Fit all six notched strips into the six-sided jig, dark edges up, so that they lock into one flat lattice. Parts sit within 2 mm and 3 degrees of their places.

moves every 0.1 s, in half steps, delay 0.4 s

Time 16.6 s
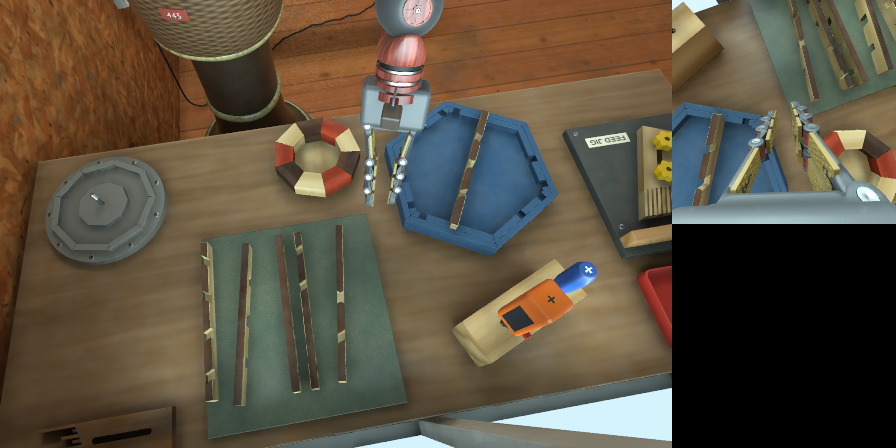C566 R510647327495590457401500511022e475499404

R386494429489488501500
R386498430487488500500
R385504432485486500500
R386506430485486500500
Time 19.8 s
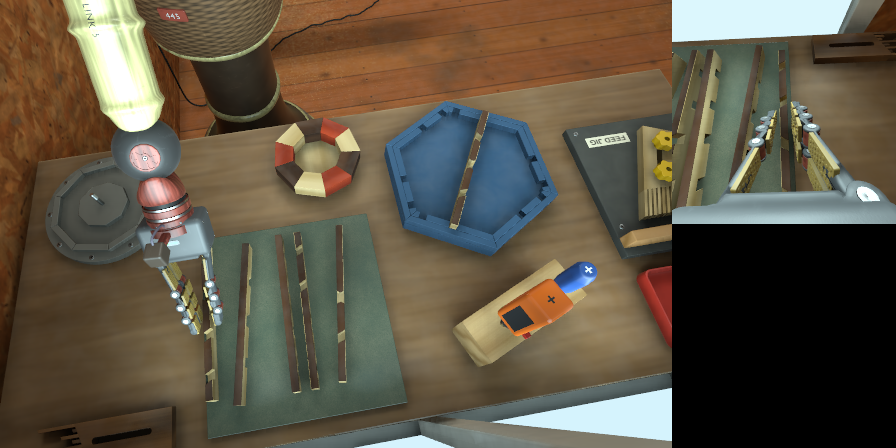C566 R445663283511579440402500482022e426533397

hold
hold
hold
hold
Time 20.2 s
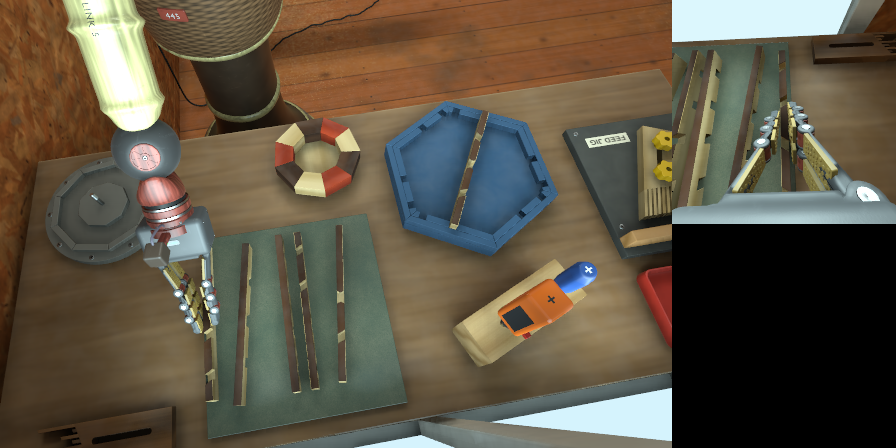C566 R445663283511579440402500482012e427533397

hold
R497488503
R499474504
R503450505
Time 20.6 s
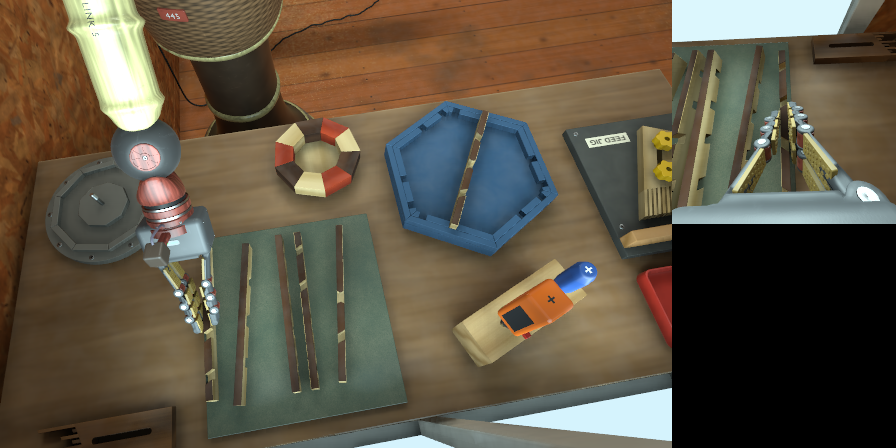C566 R445663283511579440402500482011e427533397

R509432511500502500500
R526428523500504500500
R549436538500508500500
R575458555500512500500
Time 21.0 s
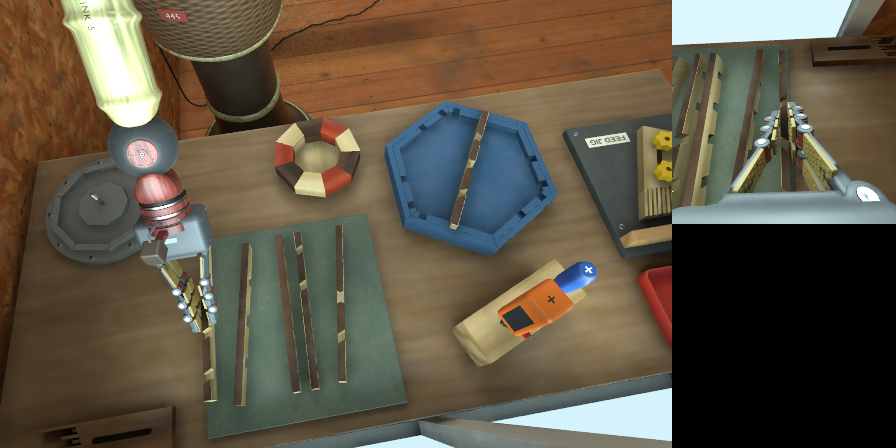C566 R445659283511579440402500482011e427528398

R595476565500514500500
R604492575500514500500
R608496578500516500500
R607498580500516500500
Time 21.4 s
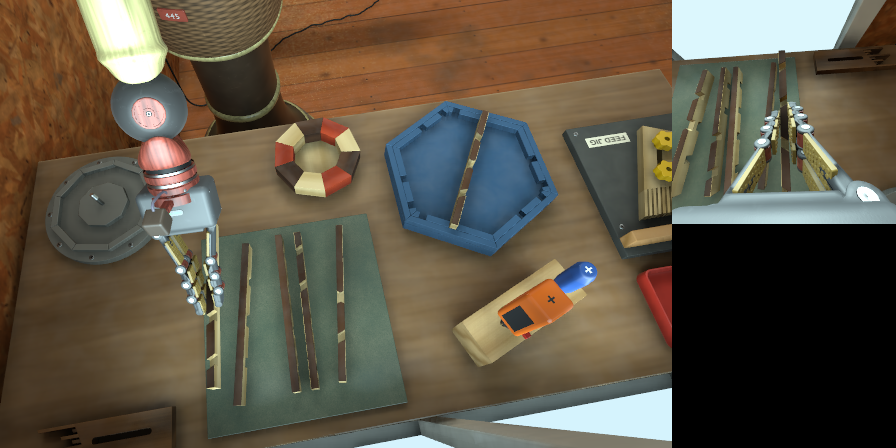C566 R457646292507579439401500489011e433515403

R605498579502516501500
R605496579503516499500
R607496580501516498500
R606496582501514498500
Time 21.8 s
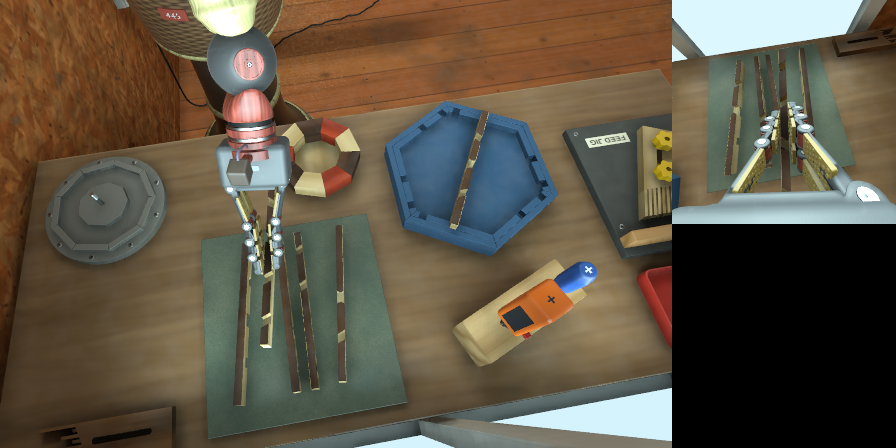C566 R480646308499579438400499501011e448511410

R606496584500514500500
R606496582500516500500
R608498582501516498500
R608500582501516498500
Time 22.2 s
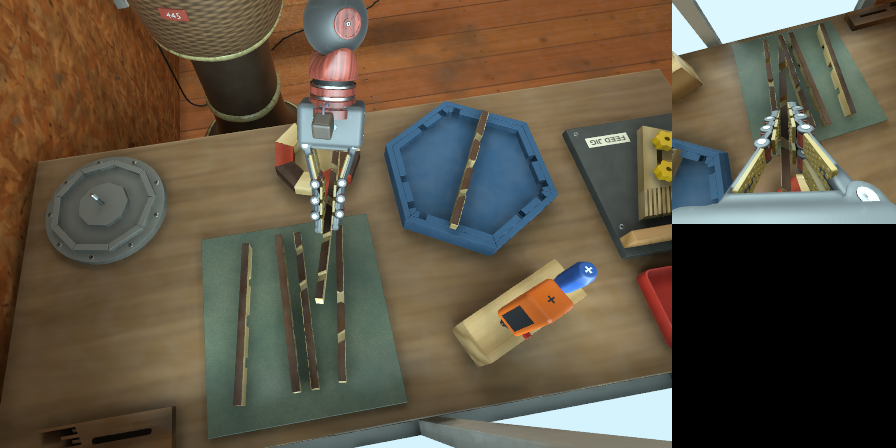C566 R503646324492579439401500513011e463510417

R606504584501516498500
R601510580500514500500
R592514573500512500500
R570520558501510498500
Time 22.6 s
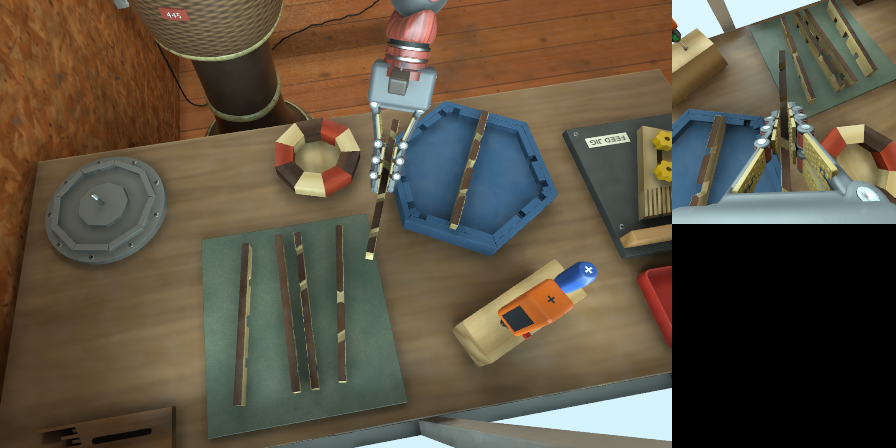C566 R526646342484579441403500525011e479512425

R548522540501506498500
R523520522501504498500
R506514508
R499510502
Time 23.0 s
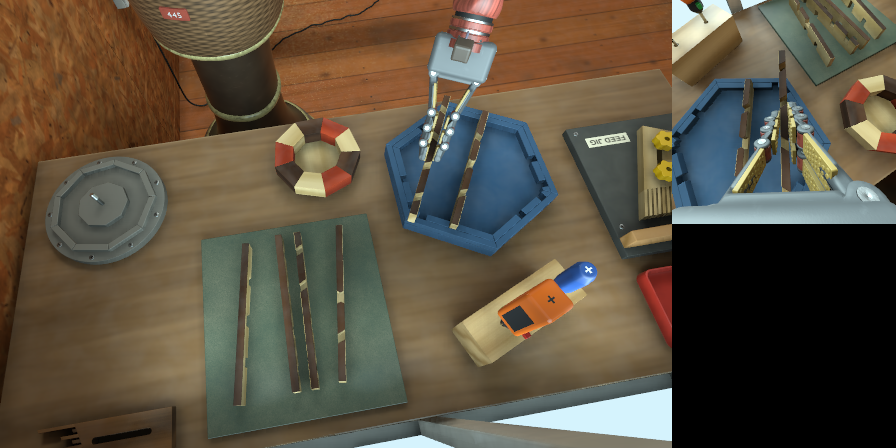C566 R543651356479579442406499533011e493519432

R497506501
hold
hold
hold
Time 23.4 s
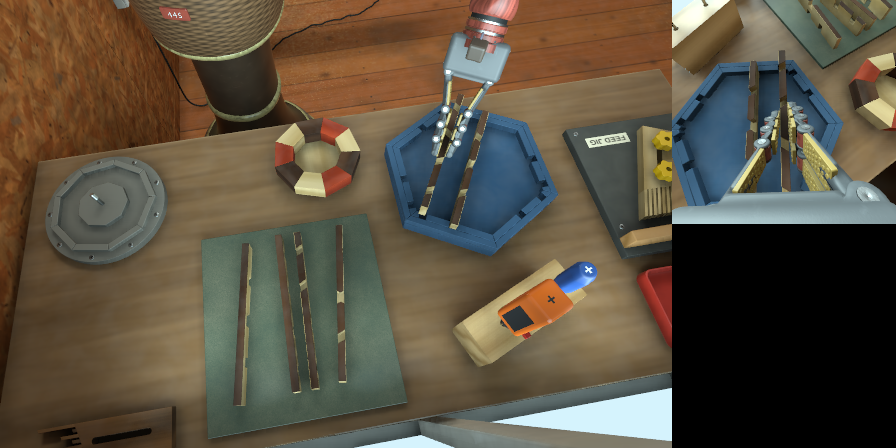C566 R545655357479579443406500534011e496523433

R499496502
R500500500500498500500
R500504500
R499506502
R499506502
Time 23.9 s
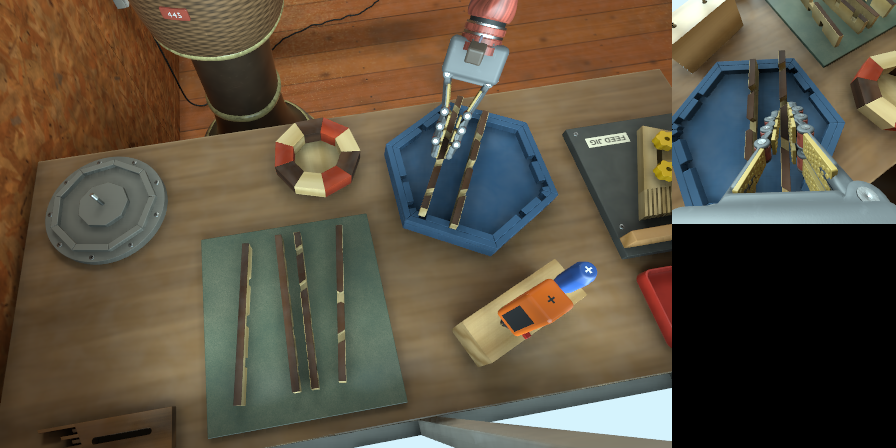C566 R546655357479579443406500534011e496524432

R497506501
R497506501
R497506501
R499506504
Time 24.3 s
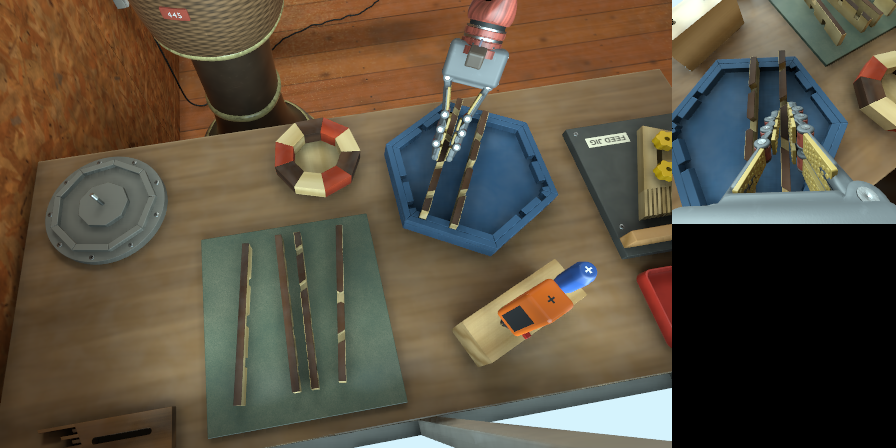C566 R546657357479579443406499534011e497525432

R499506504
R497504503
hold
hold
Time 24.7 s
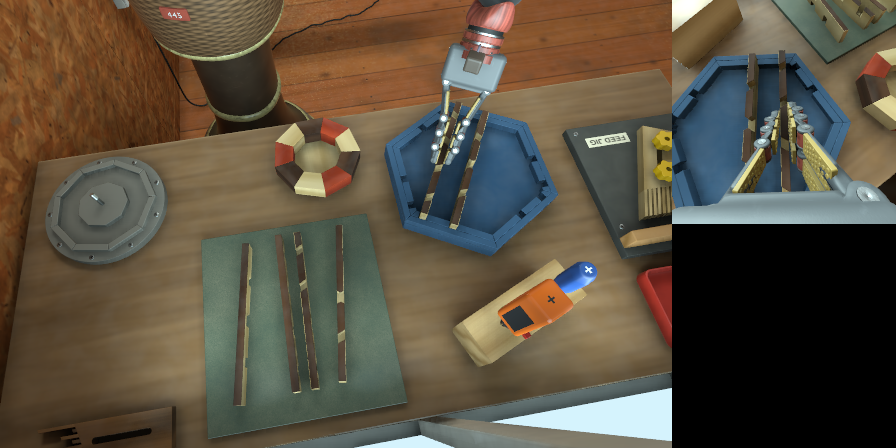C566 R546659357479579443406499534011e497527432

R497500501500500500510
R497500501500500500507
hold
hold
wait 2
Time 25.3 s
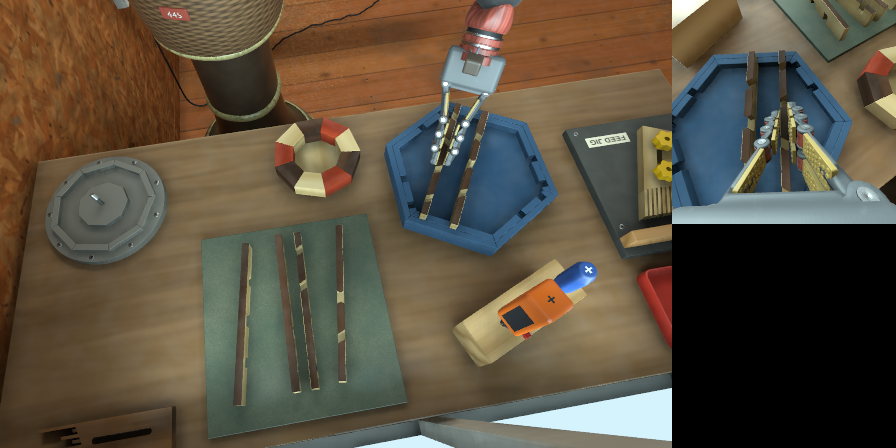C566 R546660357479579443406500534011e497528432

R496488505
R496480505
R497466501
R496448499501502498500
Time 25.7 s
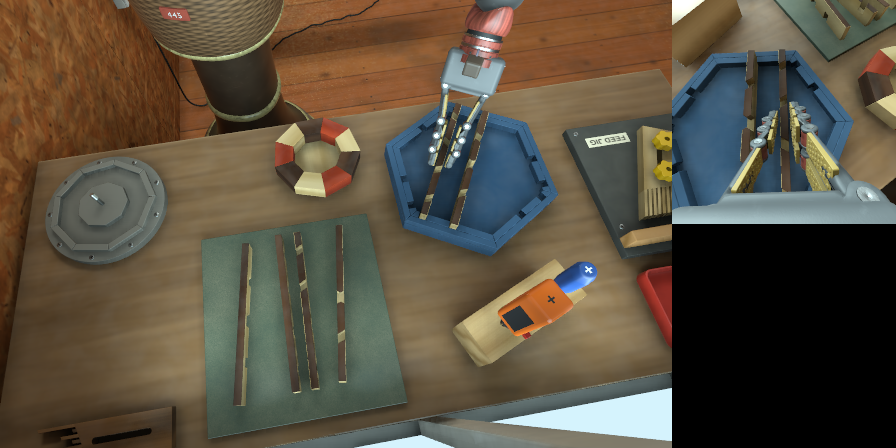C566 R546660356479579443406499534018e497528432

R490442493503510499500
R480450485504520499500
R469468473507534498500
R460482460510546495500
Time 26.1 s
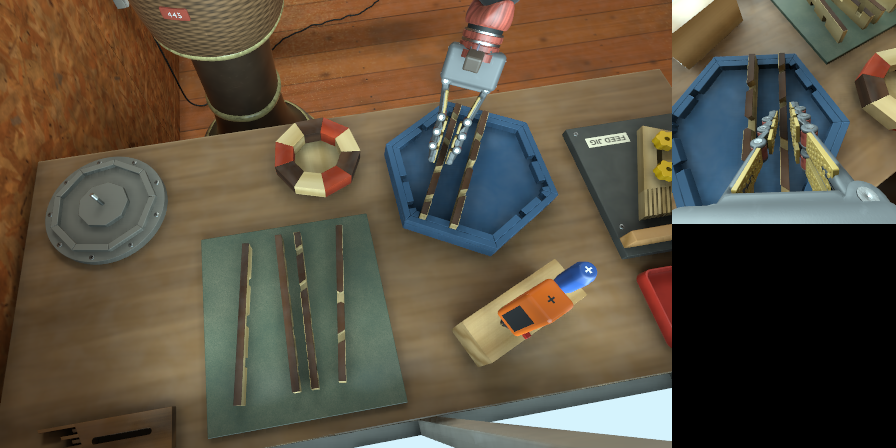C566 R546656357479579443406500534018e496523432

R452492451511554491500
R447496448511560491500
R445496449510562488500
R446496452508560488500
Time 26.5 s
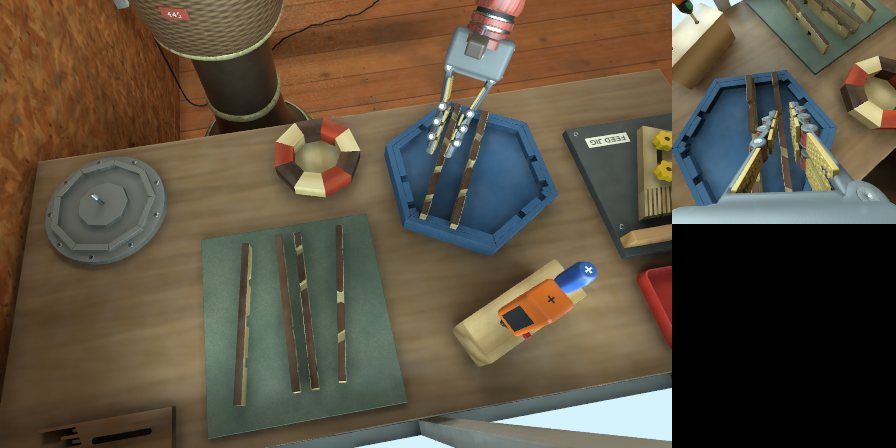C566 R540647351469583453416500554018e494521427

R446494452506560487500
R447496450506560487500
R447498448504560487500
R447498448503560484500
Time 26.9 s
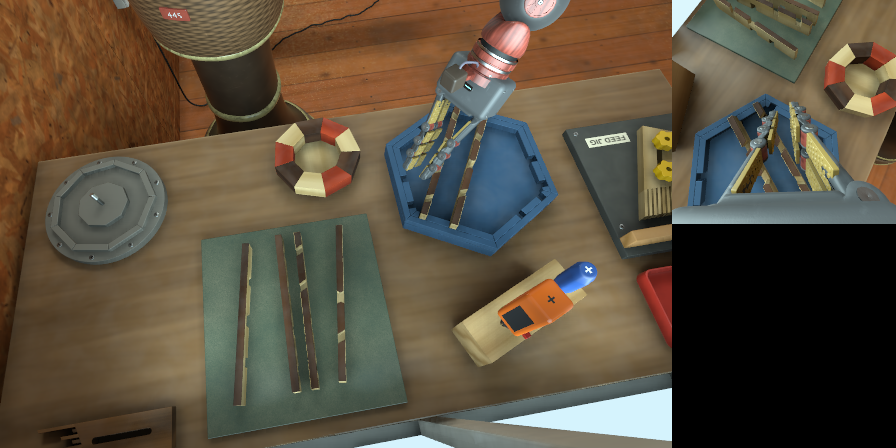C566 R531647341461588473443500582018e491526413

R447496448500560485500
R447494448498560485500
R449496450497560484500
R449496450494562486500
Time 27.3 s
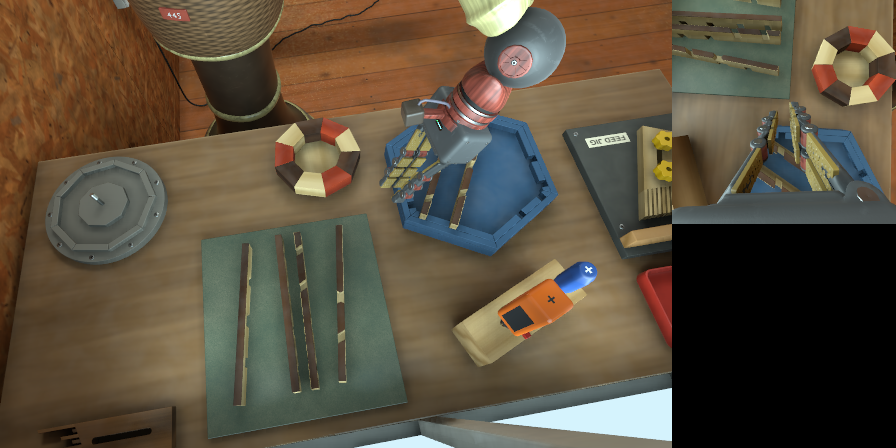C566 R521648330462592494483499599018e483532400

R449496450494562486500
R449496448492560487500
R447498448492560487500
R449500448489560488500
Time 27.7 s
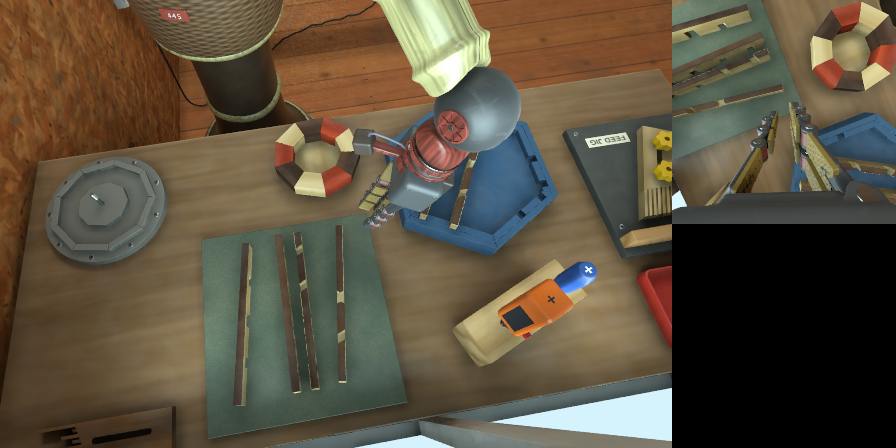C566 R511648318473596508528500596018e473536390

R450502446488560490500
R449508448487560489500
R449514448486558491500
R452518453487556494500
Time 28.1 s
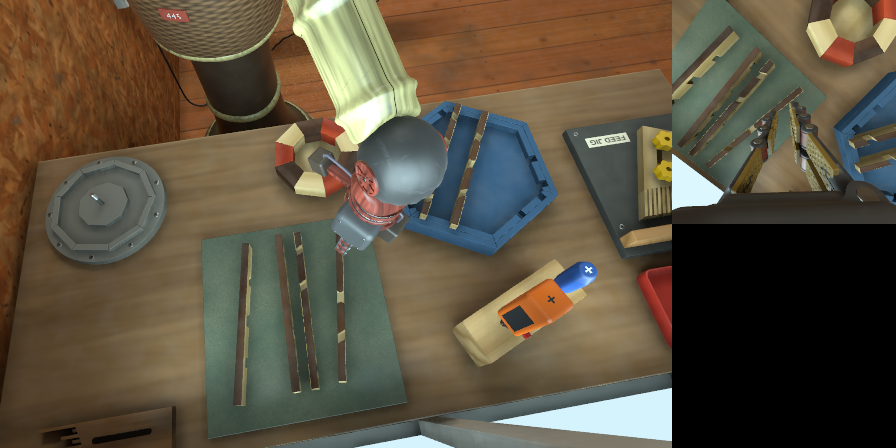C566 R500648306487598512567500574018e462538384

R461516458489548496500
R468514469490536497500
R480510483492524500500
R487506494
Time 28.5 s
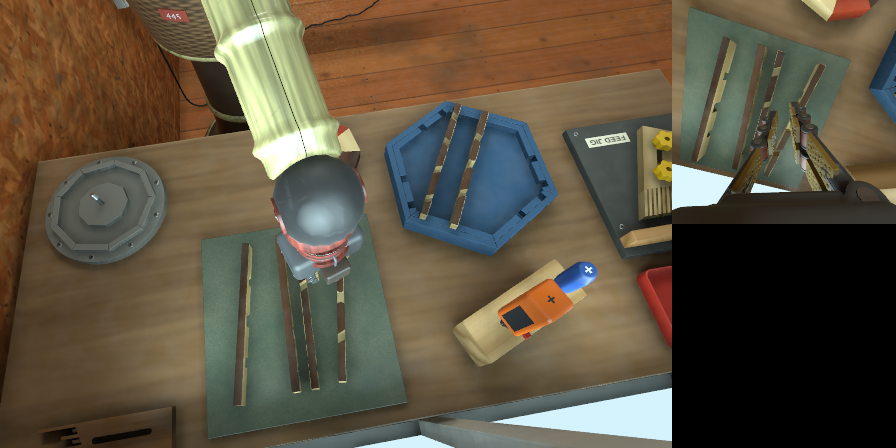C566 R490651294497600507592500539018e454540379

R496498499496504499500
R497496503
Re503532497
hold
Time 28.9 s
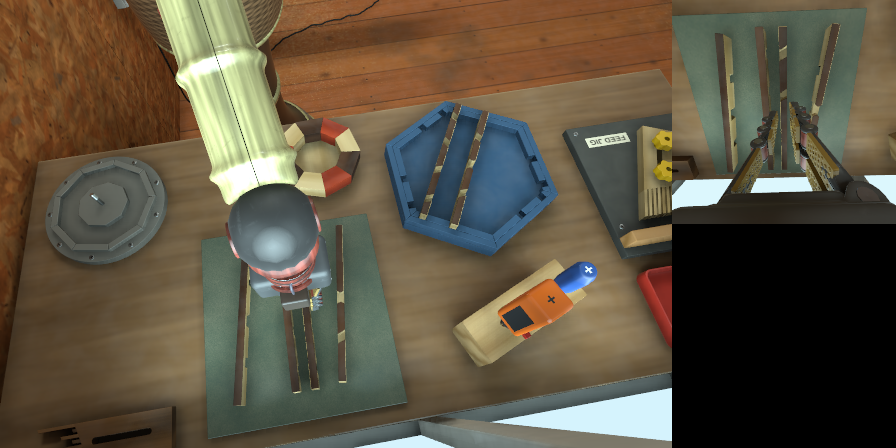C566 R485655288500600501599500516018e451543378

hold
hold
R503510505
R505524506
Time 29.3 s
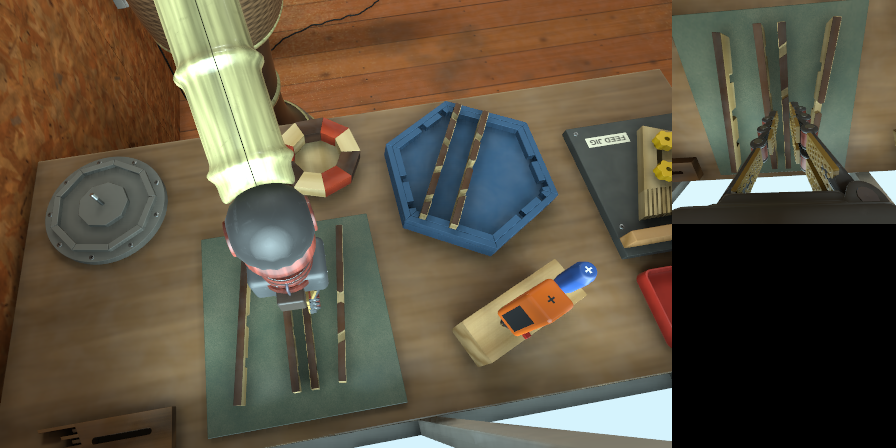C566 R484655287500600501599500515018e451543378

R503534505
R501530503
R499520504
R497508503
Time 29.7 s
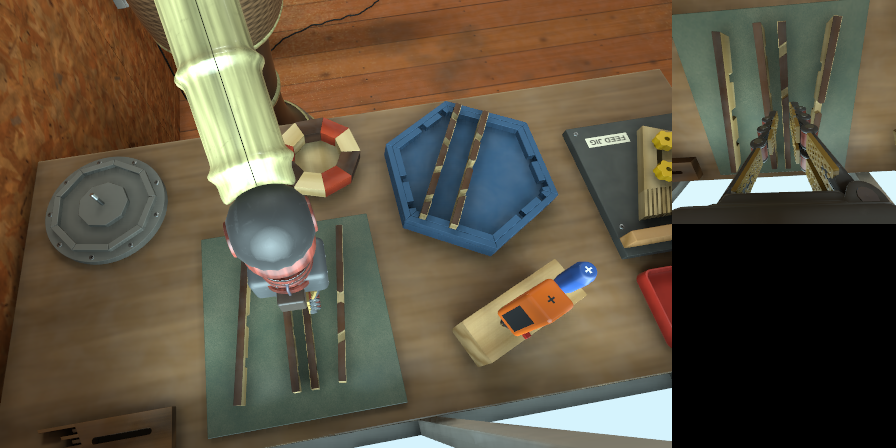C566 R485657288500600501599500515018e451545378

hold
hold
R498496506499500502482
R498496506
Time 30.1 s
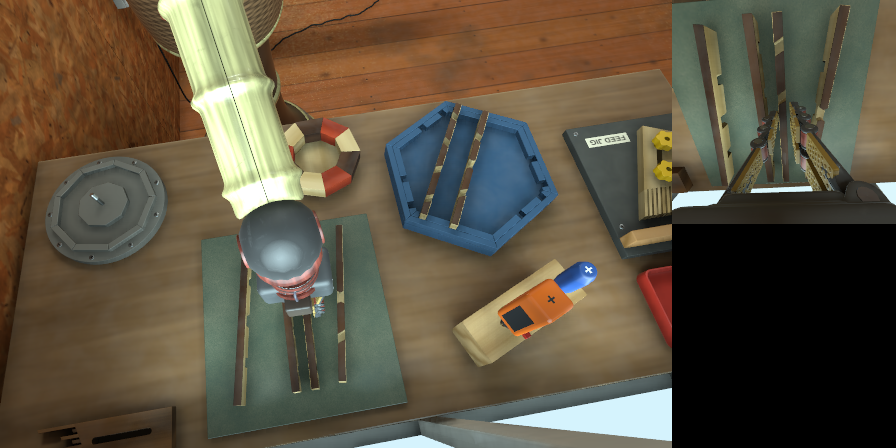C566 R486663287500600501599500515018e452550378

hold
hold
hold
hold
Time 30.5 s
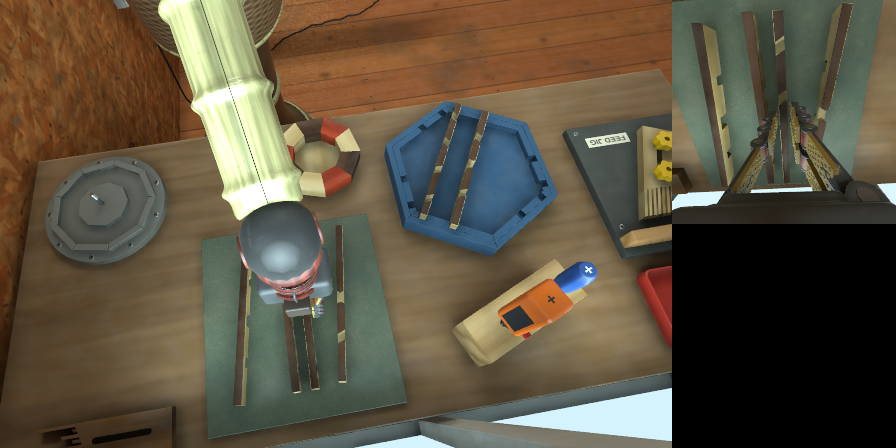C566 R486663288499600501599500515018e452550378

hold
hold
hold
hold
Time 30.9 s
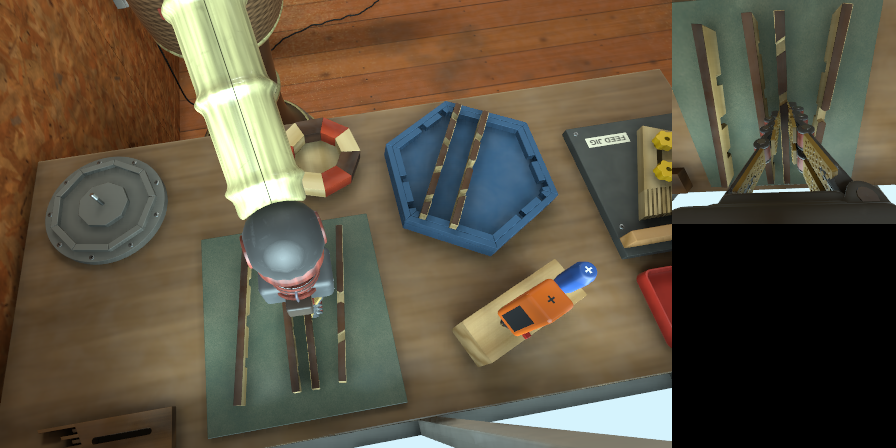C566 R486663288499600501599501515011e452550378

R499486504
R499472504
R501450504
R505436510501504498500
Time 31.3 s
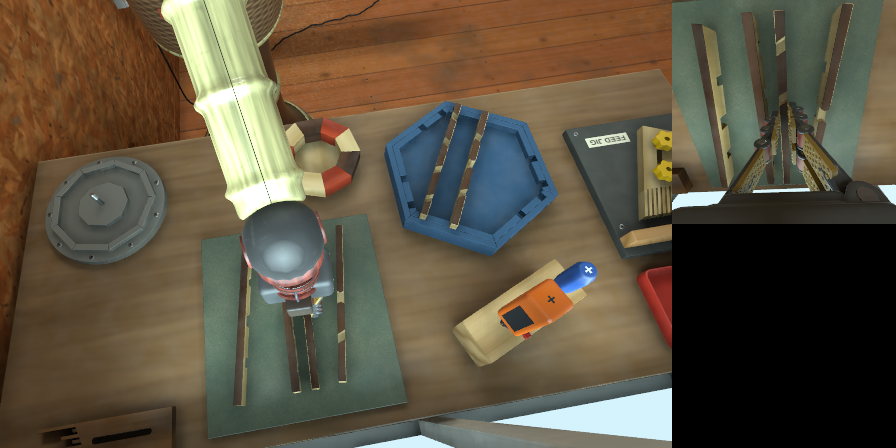C566 R486663288499600501599501515011e452550378

R523428520501516498500e512474510
R543436537500528500500
R570454551499540502500
R590474562500550500500
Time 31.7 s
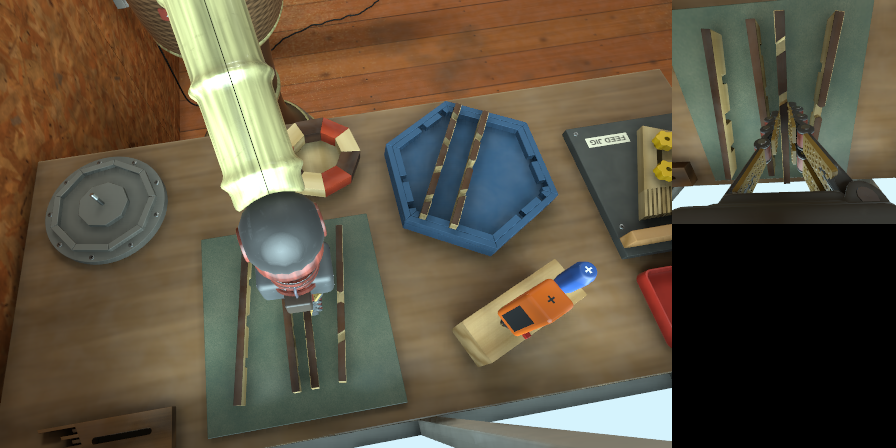C566 R486655288500600500599500514011e452543379

R602490570500558500500
R603494572500562500500
R604494575501564498500
R602496576501564498500
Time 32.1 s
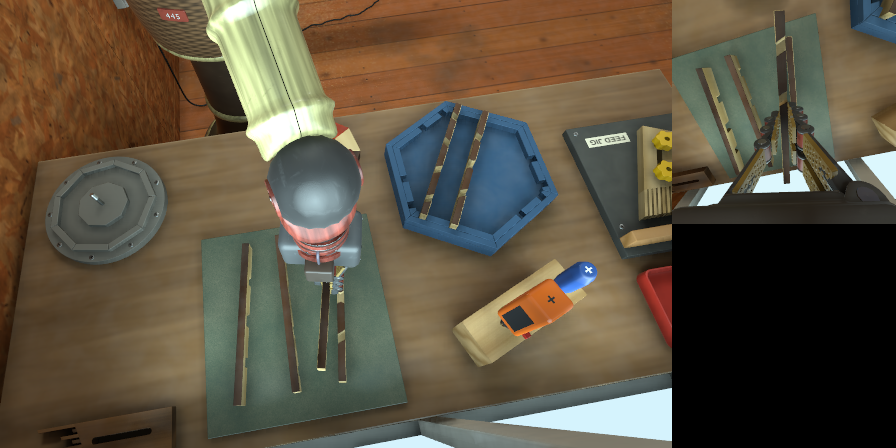C566 R500646297500600500599500486011e459533385

R602494574501562498500
R605494573501562498500
R607496573501564498500
R604500575501564498500
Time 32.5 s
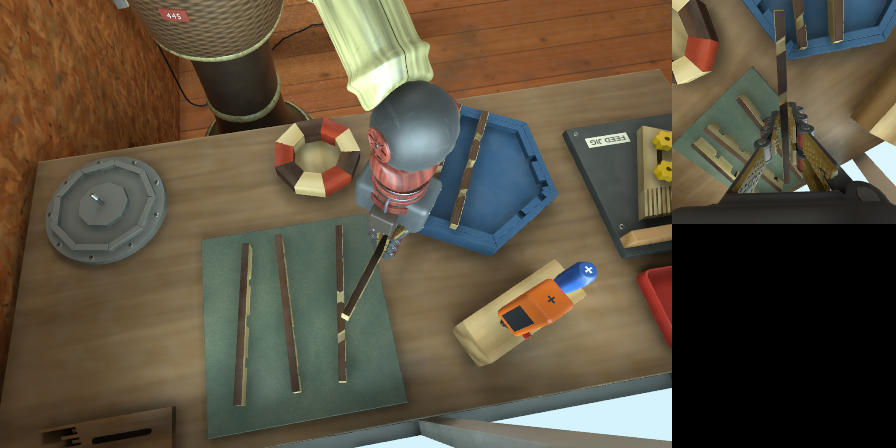C566 R525646314499600500579501439011e470531392

R595504570501560498500
R585506562501552498500
R567504548499542497500
R546504535498530499500
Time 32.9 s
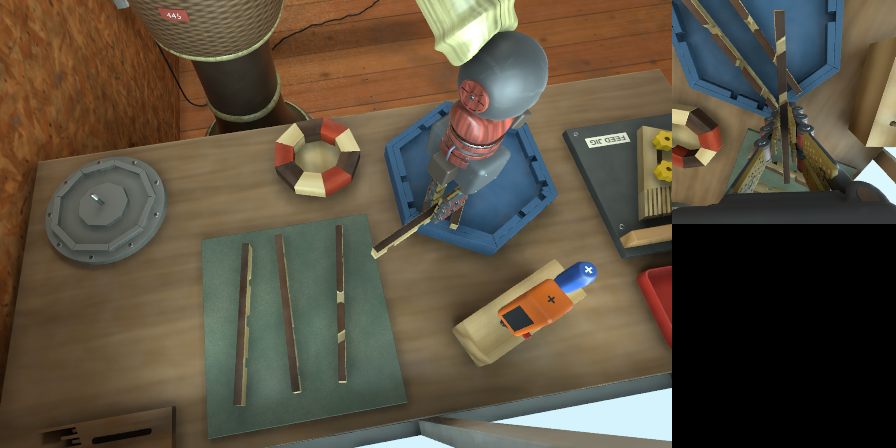C566 R545646327499600501549501413011e482532400

R523502522500516500500
R505502510
R499498504501502498500
hold
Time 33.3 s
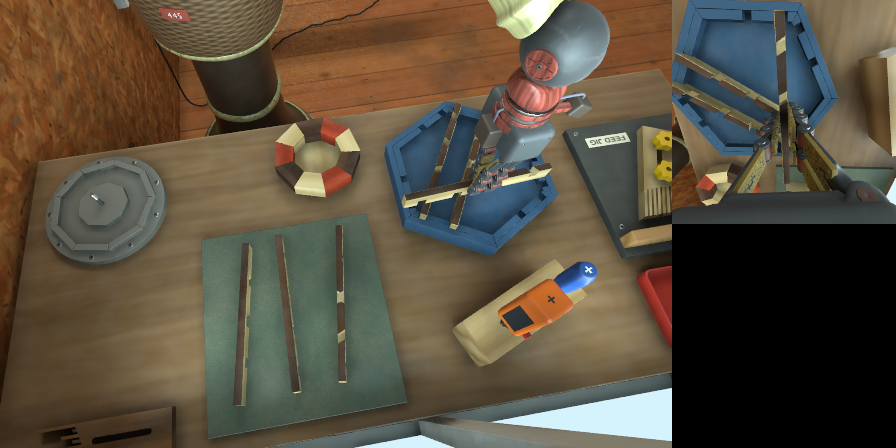C566 R560648338499600500520500402011e490536405

hold
hold
R499498504
R499500502498498499500
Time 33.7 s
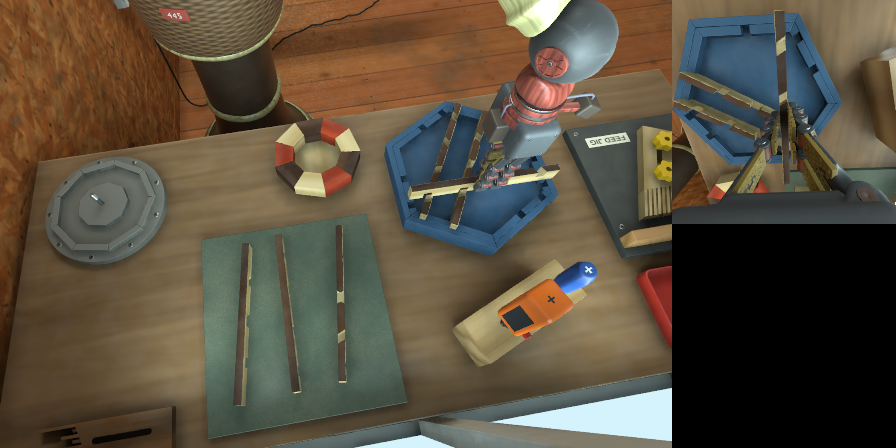C566 R561649339500600501517501401011e491537405

R499502502
R501502503497500497500
R501502504
R501502504
R499504504498500499500
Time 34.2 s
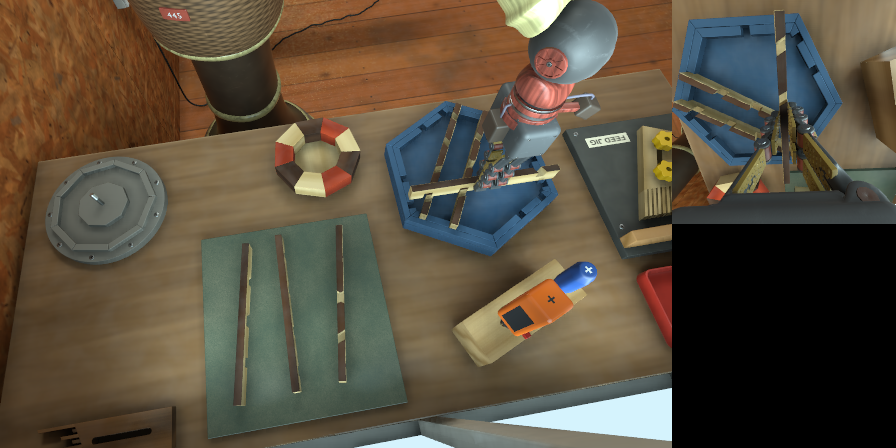C566 R561650338500600500518500402011e491538405

R497506501
R497506503
R497506503
R497506503
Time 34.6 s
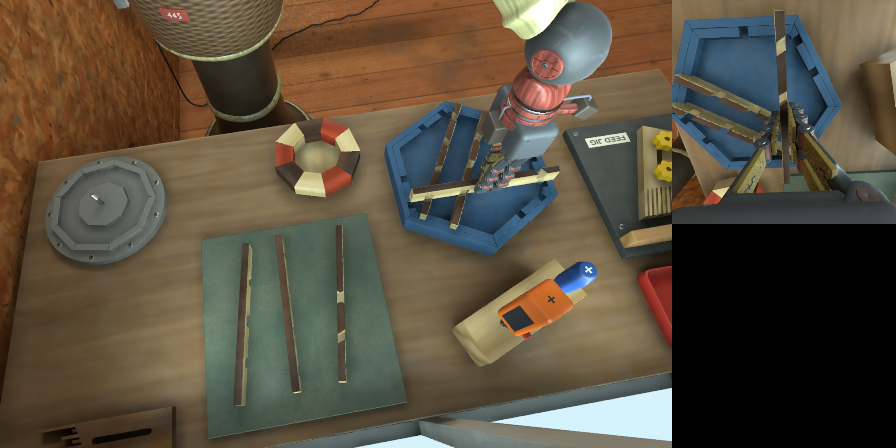C566 R562652339501600499517499402011e491538405

R497508503
R497506503
R497506503
R497506503
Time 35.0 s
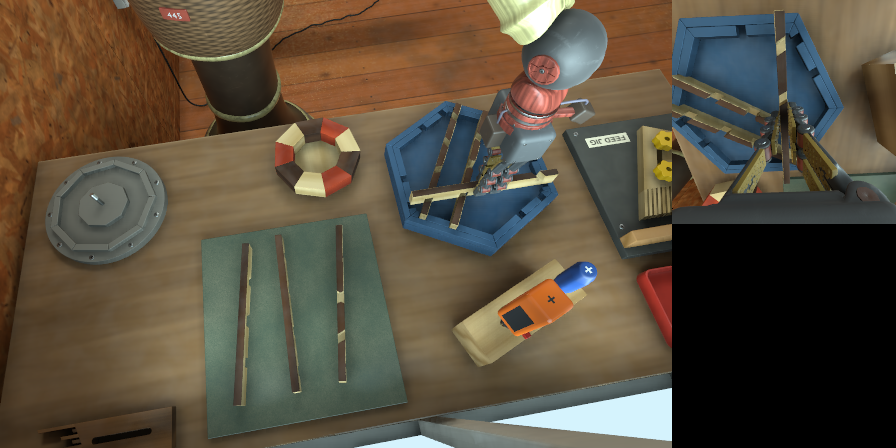C566 R562654338501600499517499402011e491540405

R497506503
R497506503
R497508503
R497508503
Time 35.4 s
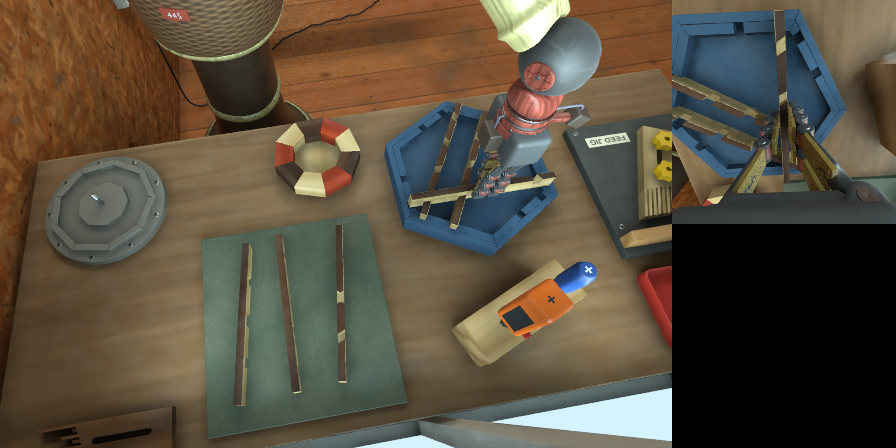C566 R562656338501600499517499402011e492541405

R499506504
hold
hold
R497498503
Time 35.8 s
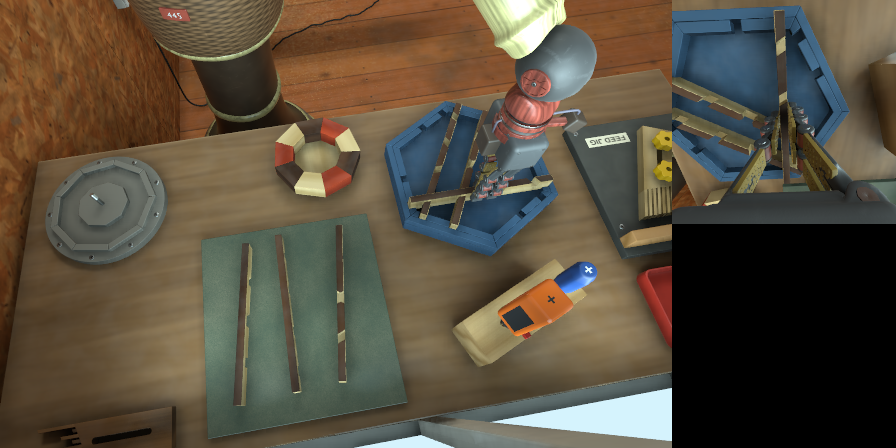C566 R562659338501600499517499402011e492544405

hold
R497498503500500500510
R497498503500500500507
Re500530500
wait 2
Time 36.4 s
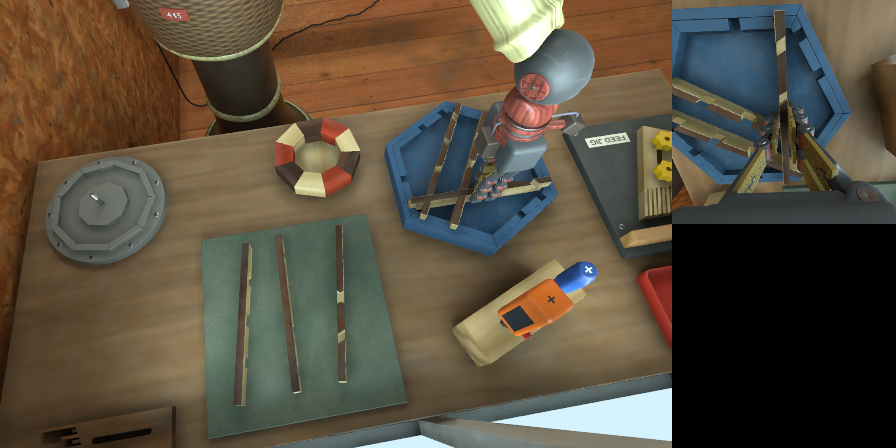C566 R562660338501600499518499402011e492544405

hold
hold
R496486505501500498500
R497474503500500494500
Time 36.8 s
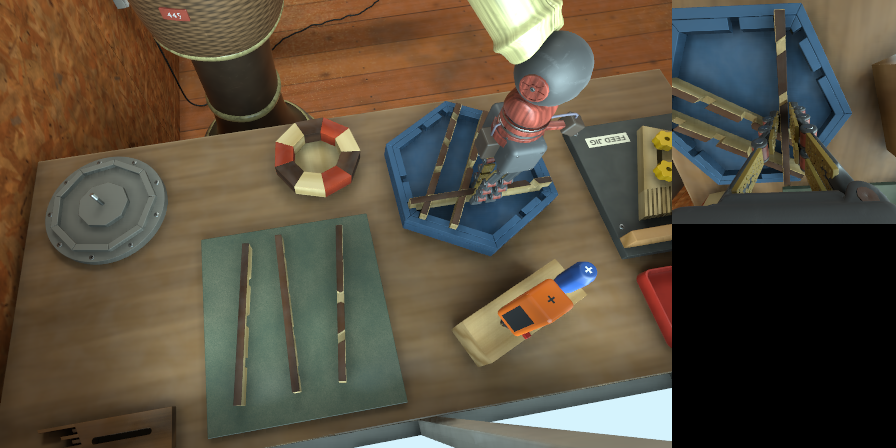C566 R562660338501600499518499402018e492545405

R497454501502504488500
R496440501502510482504
R492444500503520471500
R489456494503532465500
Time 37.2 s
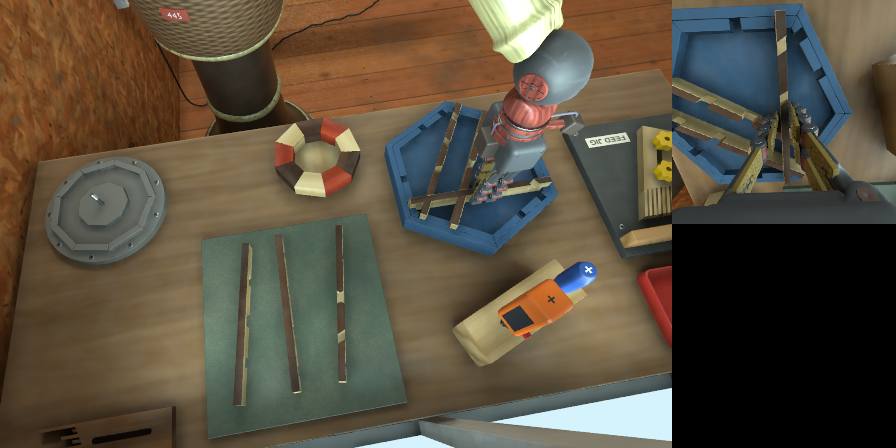C566 R562659339503600499518499402018e491542405

R486474483501544458500
R484488470497552455500
R478496457494556454500
R473494445490556457500
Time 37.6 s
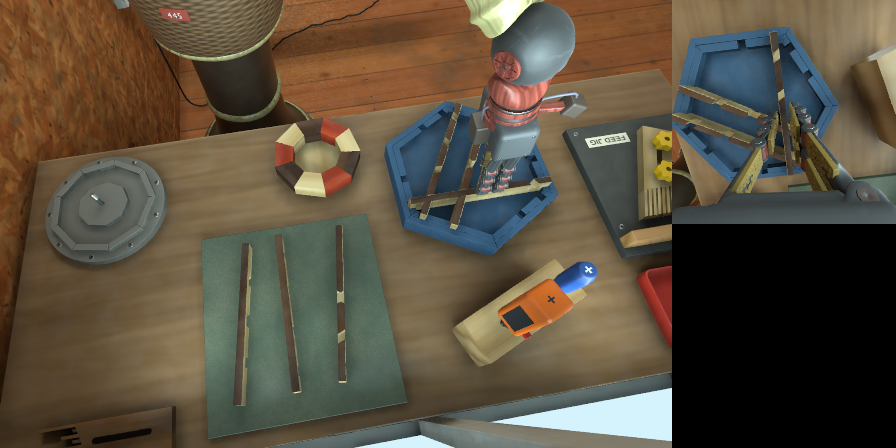C566 R561648338521598499503498400018e483528406

R462494436486556464500
R453494429484558470500
R439496420483558476500
R430496415483558480500
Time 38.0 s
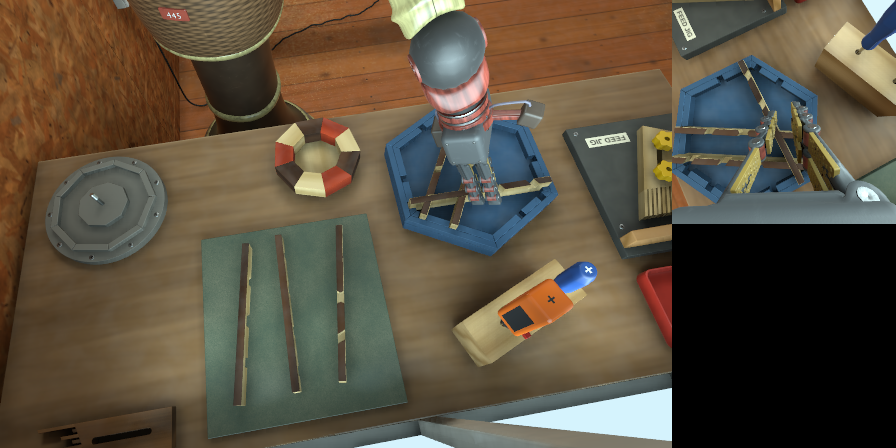C566 R557647329547586481464499407022e472523407

R416498413485558487500
R404500411488558490500
R392504411491558495500
R380510416492558498500
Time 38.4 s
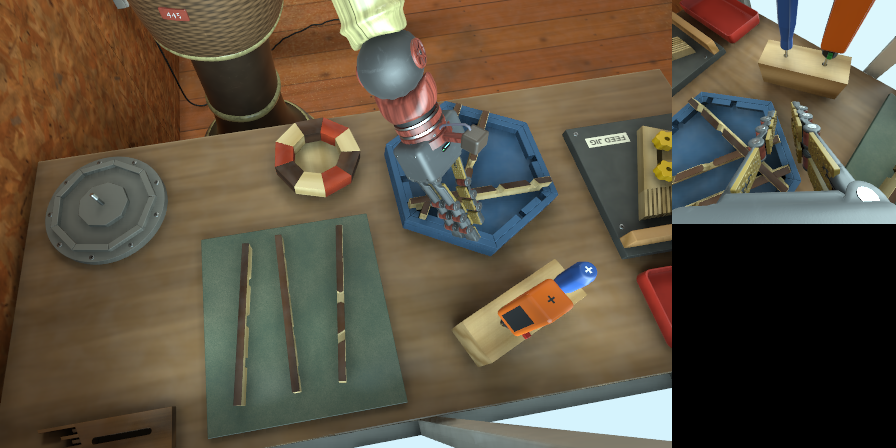C566 R544647309546573449426500433022e464530412

R373514424494556498500
R373518437494552498500
R391516453498542499500
R417514470500532500500
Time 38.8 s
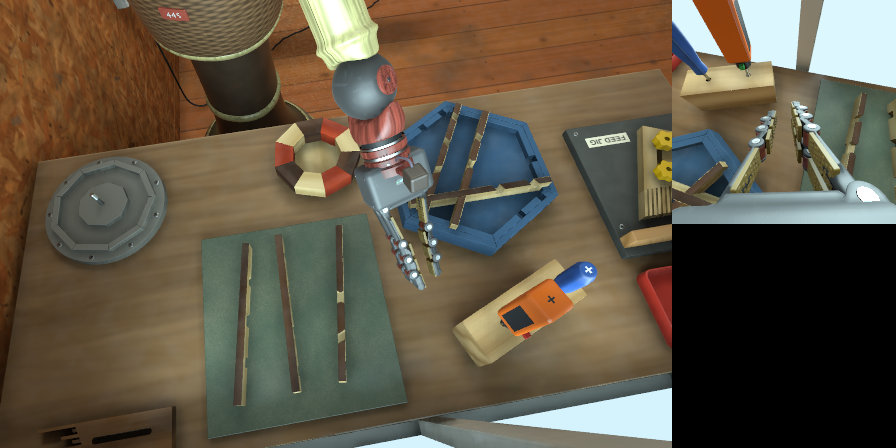C566 R524648293527568432407500464022e461532407

R452506485502518501500
R480504498504508501500
hold
hold
